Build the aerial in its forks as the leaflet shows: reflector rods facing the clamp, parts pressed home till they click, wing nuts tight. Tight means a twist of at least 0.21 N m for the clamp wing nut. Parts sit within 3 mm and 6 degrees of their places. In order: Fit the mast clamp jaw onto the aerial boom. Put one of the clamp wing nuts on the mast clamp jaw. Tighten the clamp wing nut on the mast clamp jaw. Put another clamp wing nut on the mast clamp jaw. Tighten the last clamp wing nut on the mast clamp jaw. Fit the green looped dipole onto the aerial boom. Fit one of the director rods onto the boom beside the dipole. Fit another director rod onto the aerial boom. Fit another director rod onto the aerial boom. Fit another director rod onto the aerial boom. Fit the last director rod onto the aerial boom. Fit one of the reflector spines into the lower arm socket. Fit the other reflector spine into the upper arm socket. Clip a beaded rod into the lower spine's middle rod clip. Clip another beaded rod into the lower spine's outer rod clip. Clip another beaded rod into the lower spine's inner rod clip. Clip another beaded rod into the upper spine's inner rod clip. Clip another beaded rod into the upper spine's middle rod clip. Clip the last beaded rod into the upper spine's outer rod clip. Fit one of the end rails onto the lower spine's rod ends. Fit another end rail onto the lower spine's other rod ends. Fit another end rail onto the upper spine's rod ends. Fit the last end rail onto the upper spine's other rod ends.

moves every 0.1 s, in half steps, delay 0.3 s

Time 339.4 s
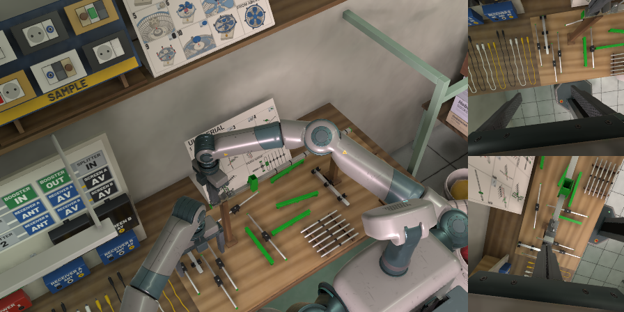C550 R461836485499600500565500424002e547759482 L454824421500600499585500553128e424773344

R504494500500408500500
R504498498500376500500
R504498498500362500500
R504498498500360500500
R504498500500358500500
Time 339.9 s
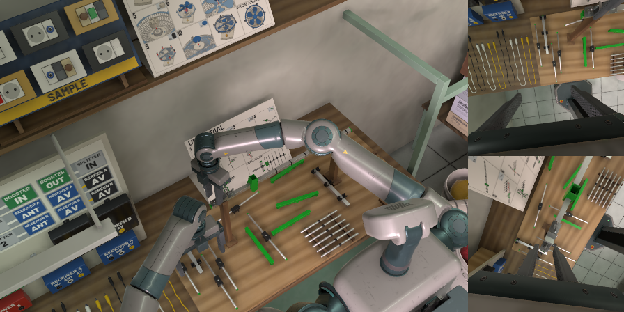C550 R461835485500600500586500448037e547761483 L454824421500600500585500553128e424773344

R504498498500360500500
R504498498500360500500
R504498498501360502500
R504498500499358503500
R504498500498358501500
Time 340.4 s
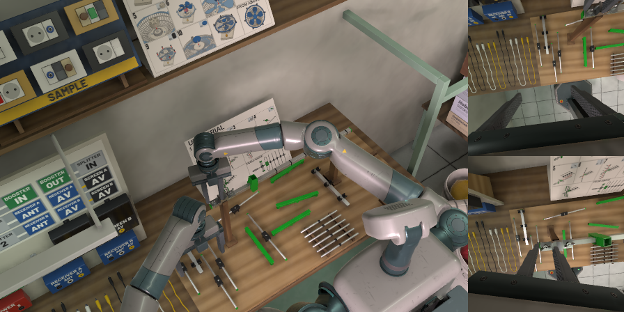C550 R461835485501600500588499547037e546765485 L454824421500600499585500553128e424773344

R504498500500358500500
R504498500500360500500
R504500498500364500500
R504502500500390500500
R504504498500418500500
